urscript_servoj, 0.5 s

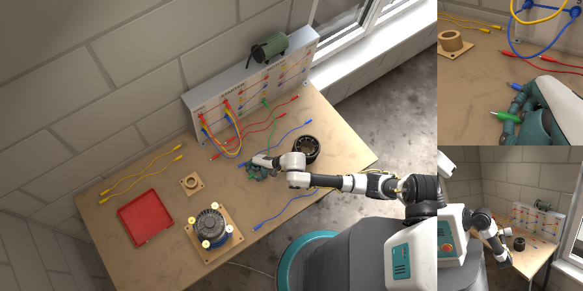R joints -4 20 101 12 -49 58, 482 -325 -1, 35 42 -84, 76 -65 0, 0, tips 18 35 106, 19 55 107, 7 44 69, -10 40 62, -21 41 55. Torso joints 422. Base. Camera 486 140 1418, 10 -38 -92, -99 -14 -5
servoj([-0.0682, 0.3505, 1.7655, 0.2100, -0.8562, 1.0107])
rq_move(255)
set_thumb([0.018, 0.035, 0.106])
set_index([0.019, 0.055, 0.107])
set_middle([0.007, 0.044, 0.069])
set_ring([-0.010, 0.040, 0.062])
set_little([-0.021, 0.041, 0.055])
set_torso([0.422])
set_base([0.000, 0.000, 0.0000])

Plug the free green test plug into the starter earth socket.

servoj([-0.0585, 0.4157, 1.8370, 0.1367, -1.0409, 1.4305])
set_thumb([0.018, 0.040, 0.104])
set_index([0.020, 0.050, 0.105])
set_middle([0.007, 0.044, 0.064])
set_ring([-0.010, 0.041, 0.057])
set_little([-0.021, 0.042, 0.052])
set_base([0.000, 0.000, 0.0003])
